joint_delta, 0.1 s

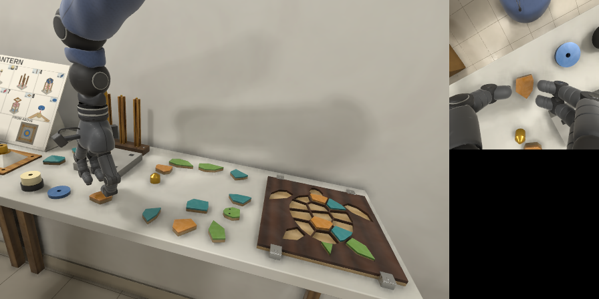R joints -23 116 6 134 -61 4 101, 480 -495 40, 0 0 -100, 75 66 0, 42, tips 0 -33 159, 15 32 160, -15 32 160. Torso joints 639. Base. Camera -91 -711 409, 91 -13 -39, -9 -99 11

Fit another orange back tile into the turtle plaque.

R498499500499501498499501i500500500m500500500 B500500500
